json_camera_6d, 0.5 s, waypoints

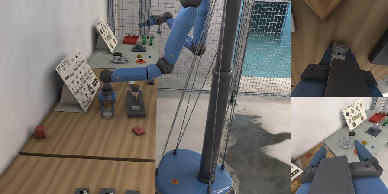R -7 -546 2141, -73 6 68, 64 -31 71, 94. L -214 91 1603, -3 90 43, 100 0 6, 43. Base. Camera 796, 3 -90 -43
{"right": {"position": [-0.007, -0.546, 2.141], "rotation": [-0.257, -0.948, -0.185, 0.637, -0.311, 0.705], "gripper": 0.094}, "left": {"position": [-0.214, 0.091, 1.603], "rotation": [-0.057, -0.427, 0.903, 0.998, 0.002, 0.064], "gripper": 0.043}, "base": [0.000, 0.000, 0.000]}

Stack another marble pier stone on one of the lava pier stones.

{"right": {"position": [-0.007, -0.546, 2.141], "rotation": [-0.258, -0.948, -0.185, 0.637, -0.311, 0.705], "gripper": 0.094}, "left": {"position": [-0.171, 0.011, 1.587], "rotation": [-0.057, -0.427, 0.903, 0.998, 0.002, 0.064], "gripper": 0.035}, "base": [0.000, 0.000, 0.000]}
